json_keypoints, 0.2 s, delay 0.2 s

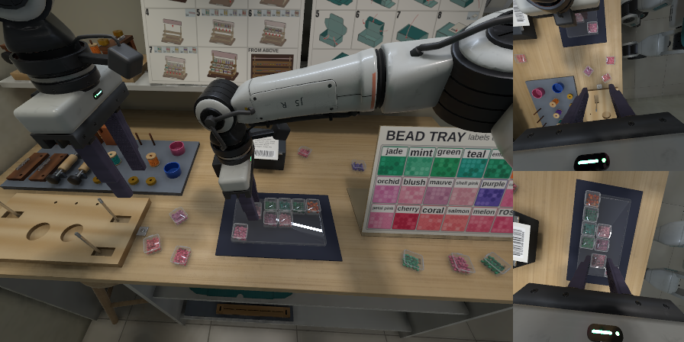R 437 11 61, -1 -17 -98, -100 3 0, 38. L 400 221 203, 0 0 -100, -100 0 0, 51. Base. Camera 150 1 482, 69 1 -72, 1 -100 0
{"right": {"points": [438.0, 31.9, 178.9, 466.1, 9.9, 60.7, 408.4, 11.9, 60.7]}, "left": {"points": [400.1, 220.3, 322.5, 364.9, 220.6, 202.5, 435.5, 220.6, 202.6]}, "base": [0.0, 0.0, 0.000]}

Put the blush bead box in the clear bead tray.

{"right": {"points": [438.0, 31.6, 173.9, 463.2, 9.8, 55.7, 411.5, 11.4, 55.7]}, "left": {"points": [400.1, 220.5, 322.5, 364.9, 220.6, 202.5, 435.5, 220.6, 202.6]}}
